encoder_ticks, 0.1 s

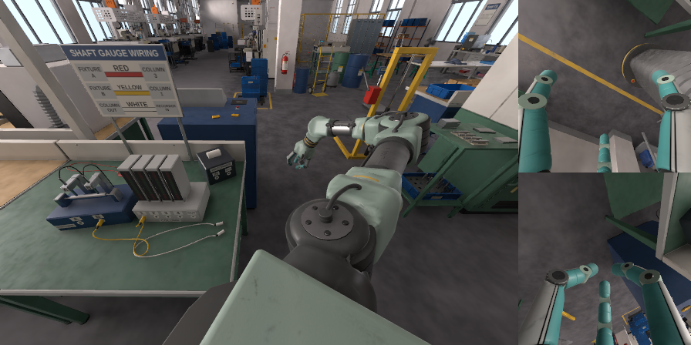R joints 73 109 -96 82 118 -57 4, 252 -751 139, 34 -12 -93, 88 -32 36, 24, tips 0 -20 147, 17 10 147, -17 10 147. L joints 125 65 -103 112 -115 127 -87, 399 354 359, 0 0 -100, 0 -100 0, 142, tips 0 82 147, 71 -41 147, -71 -41 147. Torso joints 457. Base. Head -60 40. Camera 65 -75 652, 38 -66 -64, -87 -50 0
2881,3286,957,2985,3393,1405,2099,24,0,-20,147,17,10,147,-17,10,147,3468,2785,872,3321,744,3491,1053,142,0,82,147,71,-41,147,-71,-41,147,457,0,0,2048,1366,2503

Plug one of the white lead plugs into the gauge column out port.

2937,3177,869,2908,3483,1434,1827,24,0,-20,147,17,10,147,-17,10,147,3468,2785,872,3321,744,3492,1052,142,0,82,147,71,-41,147,-71,-41,147,457,0,0,2048,1367,2503
